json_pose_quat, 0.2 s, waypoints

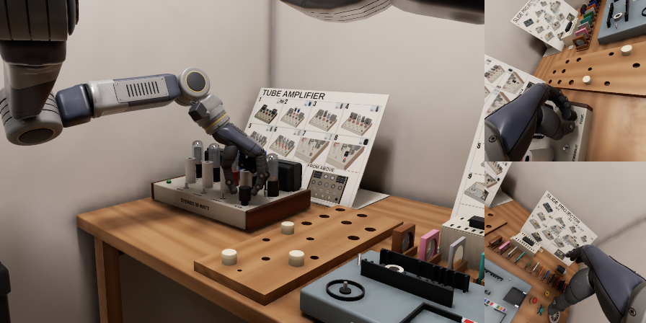R 481 -312 332, 0 0 -100, 100 0 0, 96, tips 15 -12 123, 21 106 124, 4 106 125, -13 107 122, -28 104 102. L 514 266 85, 0 1 -100, -67 74 1, 26, tips 15 -25 125, 24 -67 125, 7 -66 125, -9 -42 56, -22 -42 51. Base. Camera -147 -355 342, 71 67 -22, 69 -73 0
{"right": {"position": [0.481, -0.312, 0.332], "rotation": [0.001, -0.707, -0.707, 0.000], "gripper": 0.096, "thumb": [0.015, -0.012, 0.123], "index": [0.021, 0.106, 0.124], "middle": [0.004, 0.106, 0.125], "ring": [-0.013, 0.107, 0.122], "little": [-0.028, 0.104, 0.102]}, "left": {"position": [0.514, 0.266, 0.085], "rotation": [0.001, -0.359, 0.933, 0.005], "gripper": 0.026, "thumb": [0.015, -0.025, 0.125], "index": [0.024, -0.067, 0.125], "middle": [0.007, -0.066, 0.125], "ring": [-0.009, -0.042, 0.056], "little": [-0.022, -0.042, 0.051]}, "base": [0.000, 0.000, 0.000]}

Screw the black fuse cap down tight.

{"right": {"position": [0.481, -0.313, 0.332], "rotation": [0.002, -0.707, -0.707, 0.000]}, "left": {"position": [0.514, 0.264, 0.085], "rotation": [0.001, -0.511, 0.859, 0.000], "gripper": 0.020, "thumb": [0.015, -0.030, 0.125], "index": [0.024, -0.064, 0.125], "middle": [0.007, -0.062, 0.125], "ring": [-0.010, -0.040, 0.066], "little": [-0.021, -0.039, 0.059]}}
